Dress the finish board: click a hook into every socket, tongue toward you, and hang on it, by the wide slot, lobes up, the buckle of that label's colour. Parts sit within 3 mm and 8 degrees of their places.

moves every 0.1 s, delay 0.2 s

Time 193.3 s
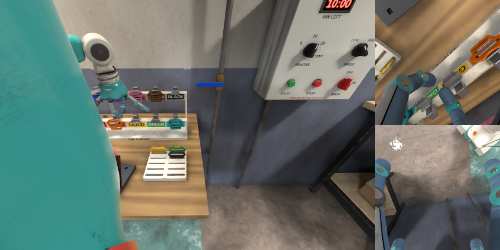C535 R622484250501600500444501583126t500427623i572500623m500572623r428500623e603461188 L439567364499599512400499500126t500601603i512500623m500402606r488500623e380506314 E555535

L550519485502500499500
L550519485503500499500e536532509
L550519485e539533506
L550519485502500500500
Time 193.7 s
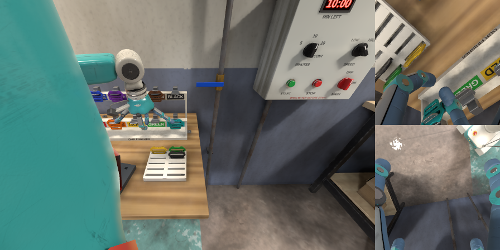C535 R622484250501600500444501583126t500427623i572500623m500572623r428500623e603461188 L461576357500599516400500500126t500601603i512500623m500402606r488500623e392518320 E555535

L549520485
L543523487501500499500
L536525489
L523522492
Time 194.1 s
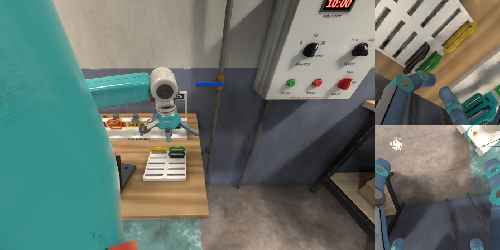C535 R622484250501600500444501583126t500427623i572500623m500572623r428500623e603461188 L483585351499598519400500500126t500601603i512500623m500402606r488500623e410531323 E555535

L512516496
L504508498
hold
hold
